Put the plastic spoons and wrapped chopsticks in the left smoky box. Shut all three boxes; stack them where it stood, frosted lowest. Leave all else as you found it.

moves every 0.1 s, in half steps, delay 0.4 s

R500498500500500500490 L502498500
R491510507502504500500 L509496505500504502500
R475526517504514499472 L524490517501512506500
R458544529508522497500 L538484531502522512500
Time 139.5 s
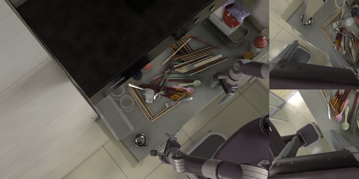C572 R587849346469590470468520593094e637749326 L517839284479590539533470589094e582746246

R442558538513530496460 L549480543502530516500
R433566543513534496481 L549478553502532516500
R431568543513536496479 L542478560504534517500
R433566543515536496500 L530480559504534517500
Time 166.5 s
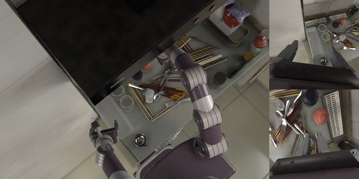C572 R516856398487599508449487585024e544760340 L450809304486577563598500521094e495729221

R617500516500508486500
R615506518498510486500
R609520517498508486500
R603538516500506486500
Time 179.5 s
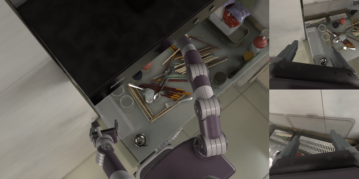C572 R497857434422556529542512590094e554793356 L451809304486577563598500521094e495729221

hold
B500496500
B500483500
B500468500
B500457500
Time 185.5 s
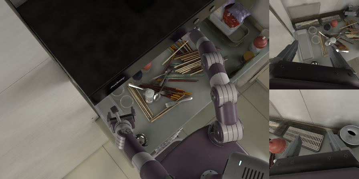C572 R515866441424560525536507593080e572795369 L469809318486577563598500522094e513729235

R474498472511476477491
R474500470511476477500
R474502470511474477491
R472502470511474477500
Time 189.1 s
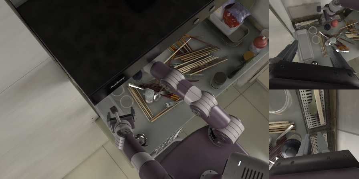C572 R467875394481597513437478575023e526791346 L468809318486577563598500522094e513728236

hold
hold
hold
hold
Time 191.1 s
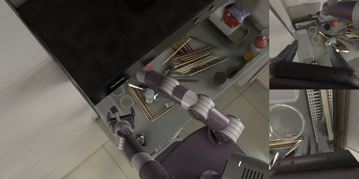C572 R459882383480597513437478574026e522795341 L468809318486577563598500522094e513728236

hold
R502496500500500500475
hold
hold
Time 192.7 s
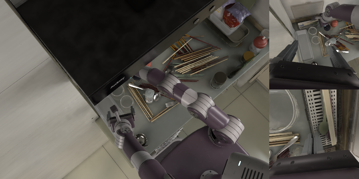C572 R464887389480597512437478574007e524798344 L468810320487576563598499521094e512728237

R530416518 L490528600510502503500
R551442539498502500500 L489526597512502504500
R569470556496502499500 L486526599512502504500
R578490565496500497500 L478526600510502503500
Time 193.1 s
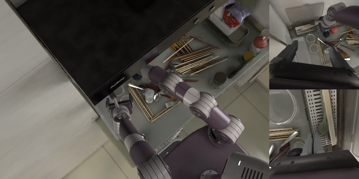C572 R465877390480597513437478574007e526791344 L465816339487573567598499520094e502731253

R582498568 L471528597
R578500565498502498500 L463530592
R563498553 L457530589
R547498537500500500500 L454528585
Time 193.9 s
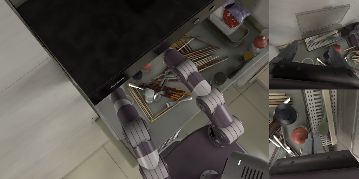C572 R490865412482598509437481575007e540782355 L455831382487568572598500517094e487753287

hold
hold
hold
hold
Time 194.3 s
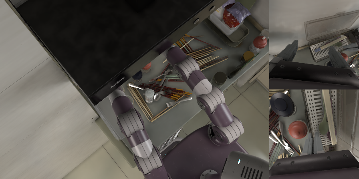C572 R494866415483598509437482575007e542782357 L448835393487568572598500517094e483762296

hold
R499494496
hold
hold
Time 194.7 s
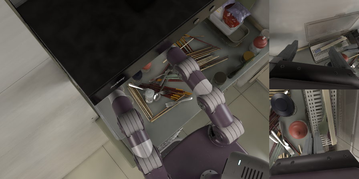C572 R494866415483598509437482575007e542782357 L448835393487567573598500518094e483762296

R500498498
hold
L500504500
L499514508
L497524520
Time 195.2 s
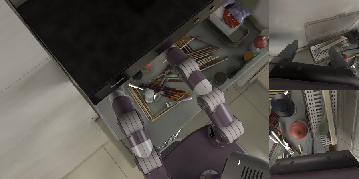C572 R493865414483598509437482575007e541782357 L448835393487567573598500518094e483762296

R500496498 L496534530502502500500
L495538534
R500496498500500502500 L495534534
L500526530
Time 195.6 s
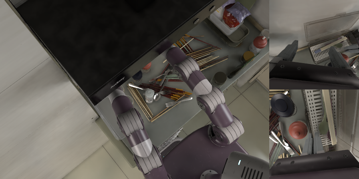C572 R493865414483598509437482575007e541782357 L448837394487567573598500518094e482764297

L505518525
L510508516
L516498500
L520492489
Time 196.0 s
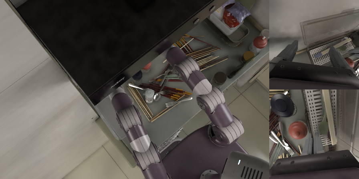C572 R493866415483598509437482575007e541782357 L447845402488567573599500517094e481775303

L521490479
L519492478
L517492482
L512494487
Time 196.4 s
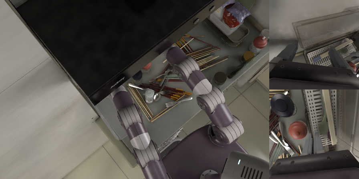C572 R493866415483598509437482575007e542782357 L449847406487567573599500517094e481779305

hold
R509498505 L505498480
R527500522502498502500 L508494459498500498500
R549504539504500503500 L509490433499498496500
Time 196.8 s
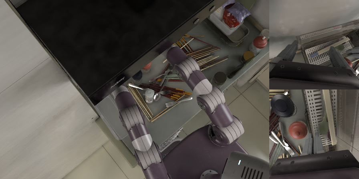C572 R493865415482598509437482576007e542782357 L452846402487567573599500517094e483774303

R569508556505500505500 L515488409497496494500
R571508558505500505500 L517484393493492489500
R558504548506500503500 L517484389490486484500
R538502531 L516484387488484482500
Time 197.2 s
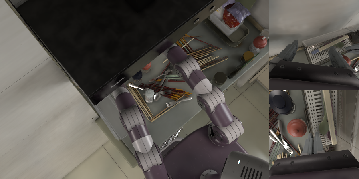C572 R496866417482598509437482575007e543783358 L453845398487567573599500517094e484770301

L514482387489484480500
R502498498 L513482389489486480500
R499496496502500502500 L515482389488486482500
L515484391488484482500
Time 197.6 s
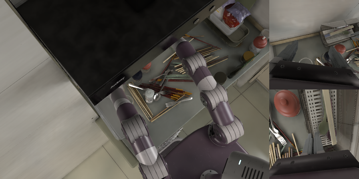C572 R510868429480597512437478574007e551787364 L456842378488570570597493524094e487758288

L513488391488484482500
L509494388488486482500
R500496498 L503500387490486483500
L499506389490486484500
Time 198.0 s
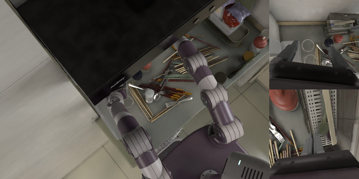C572 R512869431480597513437477574007e552787365 L459838355490576564592483535094e490745274

L497510391490488484500
L497512403490490486500
L497512419491492489500
L497508447495494493500
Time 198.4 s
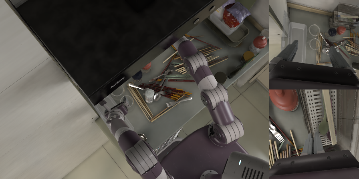C572 R512869431480597513437477574007e552787365 L461836331493581558584474547094e493737261

L499504476497496495500
hold
hold
hold
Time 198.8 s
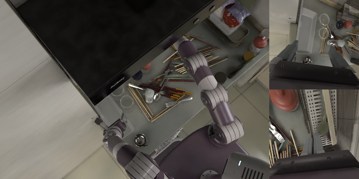C572 R512869431480597513437477574007e552788365 L460838311497585553578469555094e494734252

R501498496
R500502498
R500506498
R500508498
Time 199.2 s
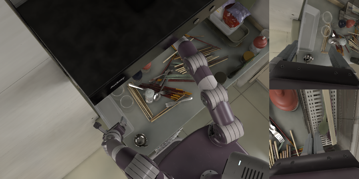C572 R512869431480597513437477574007e552788365 L460838308497586552576468556094e493734252

R500506498
R500506498
R500506498
R502510498
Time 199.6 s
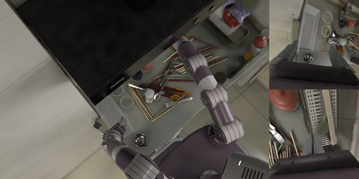C572 R512870431480597513437477574007e552788365 L460838308497586551576468556094e493734252

R502496498
hold
hold
hold
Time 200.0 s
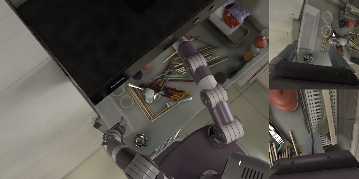C572 R511871431479597513437477574007e552790366 L460838308497586552576468556094e493734252

hold
hold
R500498498500500500513
hold
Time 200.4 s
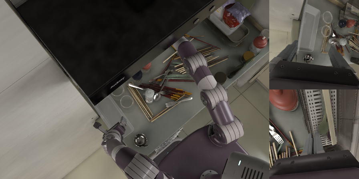C572 R511871431479597512437477574007e552789366 L459838308498586551576468556094e493734252

hold
hold
R505488497
R507470495
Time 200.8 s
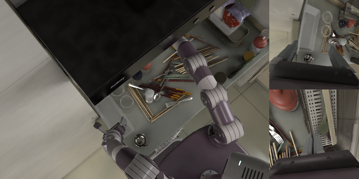C572 R512871431479597512437477574015e552790366 L460838308497586551576468556094e493734252

R509454491
R512446489
R516454486500500498489
R521476479
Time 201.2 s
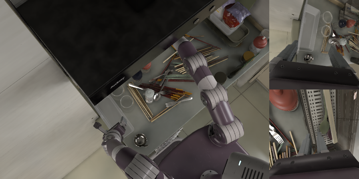C572 R512871431479597512437477574020e552789365 L460838308497586551576468556094e493734252

R522492475500500500482
R519494476
R513494482
hold
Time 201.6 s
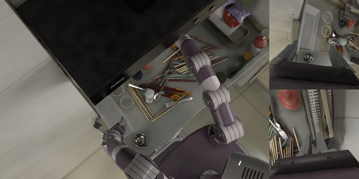C572 R514861429480597513437477574019e554780363 L460838308497586551576468556094e493734252

R501498496
hold
hold
R484494500502494502500
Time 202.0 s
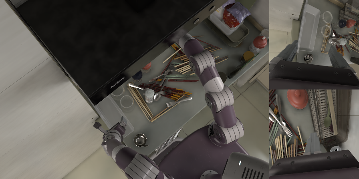C572 R518860424480597513437477574000e556773360 L460838308497586551576468556094e493734252

R462492501504488503500
R441488500505480505500
R429488500505476507500
R431498503505482505500
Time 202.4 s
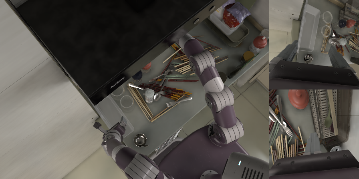C572 R518860424480597513437477574000e556773360 L460838308497586551576468556094e493734252

R445512503
R470518500
R490520499
R500518498
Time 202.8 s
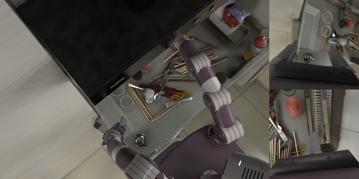C572 R506858425475596513428473564000e551777360 L460838308497586551576468556094e493734252

R502512500
R502508500
R500500498
R499484492
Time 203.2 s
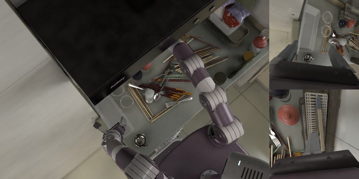C572 R498862425474596513427472562000e547784361 L459838308497586551576468556094e493734252

R492464483500496500500
R483458463500486498500
R471466444501476496510
R463478432503468496507
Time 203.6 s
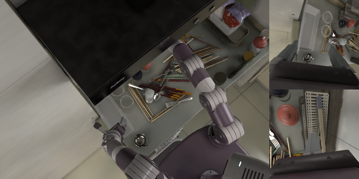C572 R498863425474596513427471562000e547785362 L460838308497586552576468556094e493734252

R460488426503464494500
R460496424501462494500
R460502426501462494504
R461506428501464494500
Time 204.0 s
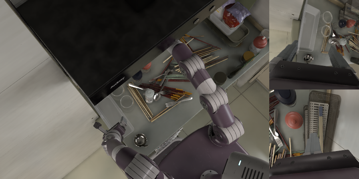C572 R494856418474596511421472554000e546777357 L460838308497586551576468556094e493734252

R463510430503464494503
R463512430503462496500
R463512428501462496500
R463514428501464494500
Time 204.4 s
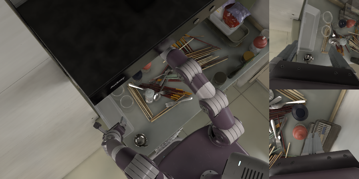C572 R485855402475597506408475529006e541772350 L459838308498586551576468556094e493734252

R463516428501464494504
R463516428501462494500
R465514433503462496500
R465514435503464496500
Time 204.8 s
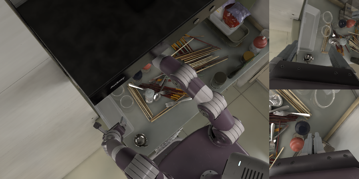C572 R477858387478598501402478501008e535771344 L459838308497586551576468556094e493734252

R465516433501464496504
R460522424501466496500
R457530417503468496500
R461526428503472496500
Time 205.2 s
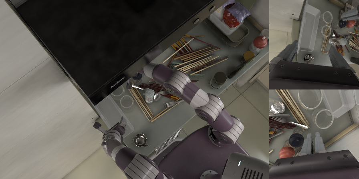C572 R469862372483598497405483473012e529773337 L459838308497586551576468556094e493734252

R471518446500478498500
R486510470500488500500
R499504492500496500500
hold
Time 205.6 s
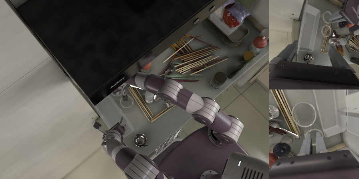C572 R460867356488599495415487450016e521778330 L459838308497586551576468556094e493734252

hold
hold
hold
hold
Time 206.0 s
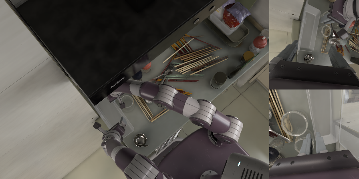C572 R455870348490599494420489441016e518781326 L459838308498586552576468556094e493734252

R504496501
hold
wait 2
R501518496
R499536494500502502497 L502502500
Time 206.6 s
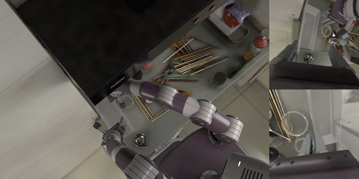C572 R456870348490599494420488441016e518781327 L459838308498586552576468556094e493734252

R497550495 L500518500
R495554495 L498536500500502500500
R497554495 L496556499
R496546497 L494568499500502502500
R498536498 L496562499500502502500
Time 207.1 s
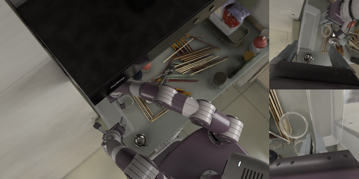C572 R455874348490599494420488441013e517783327 L459839308498586552576468556094e493734252

R500524498500500500487 L500546500
R502510498 L508524503
L519506511
L530500518
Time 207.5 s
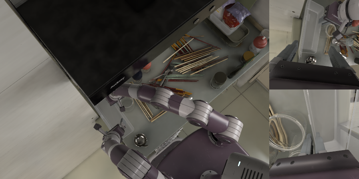C572 R454886347489599494420488441013e515792327 L458850308498586551577468555094e486741257

L535500523
L530500520
L522496513
L514476502
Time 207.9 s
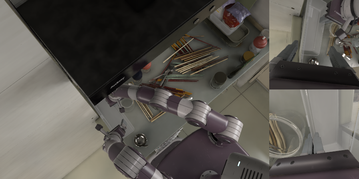C572 R453889347489599494420488442007e514795327 L459857309498586551577469555094e484746260

R502496500 L505452491
R502476500499500504500 L503428480
R500450498497500508500 L502412474500502502500
R502418498495502507500 L502410468499508508500
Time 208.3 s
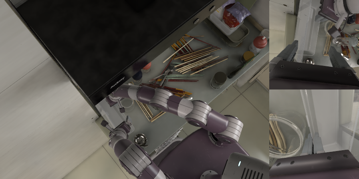C572 R454889347489599494420488442007e514795327 L465857314498586551577469555094e488746261

R508400499493504507500 L501416466498514516500
R515396508493506509500 L499418464499520524500
R524408515493512507500 L497422461498522526500
R536436529495522503500 L497424461498522526500
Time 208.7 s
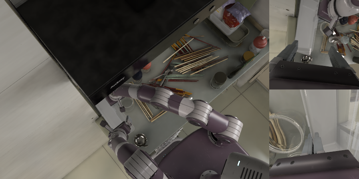C572 R453884347487599493420485442007e516790327 L465843310497586552578469555094e494735254

R547466539498530502500 L497426461498520526500
R552484546498534502500 L496438467497518524500
R552492548498536502500 L499454476498514518500
R545496540500536502500 L500476486
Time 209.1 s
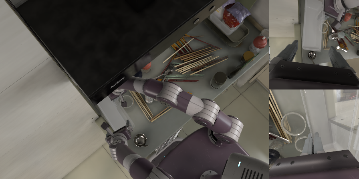C572 R456864348480598490418478447007e522774328 L465825302490585552588483544094e508728240

R536496531500536500500
R525496522500536500500 L500498498
R518498515500534502500
R515498510500534502500
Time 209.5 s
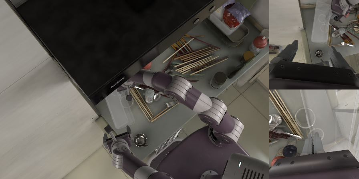C572 R466859358476597494408476469007e530766331 L464812295483583553595499532094e522728230

R511496508500534502500
R509496507500536502500
R507496505500534502500
R505498505502534502500
